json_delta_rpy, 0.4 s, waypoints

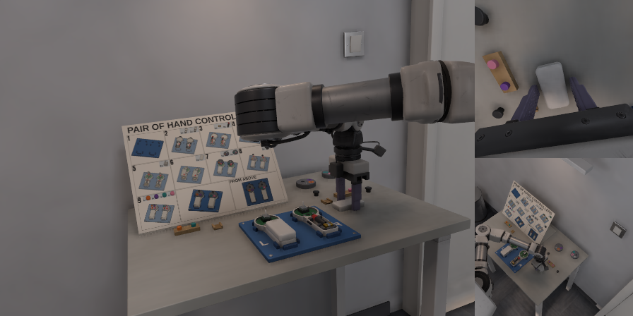R 647 -14 15, 0 1 -100, -100 2 0, 54. Base. Camera -54 492 361, 93 -28 -23, -31 -95 -9

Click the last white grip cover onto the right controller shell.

{"arm": {"position": {"x": 0.0, "y": 0.2, "z": -0.1}, "rotation": {"roll": -0.4, "pitch": -0.3, "yaw": 0.0}, "grip": 0.25}, "base": {"forward": -0.1, "left": -0.1, "turn_left": 0.0}}
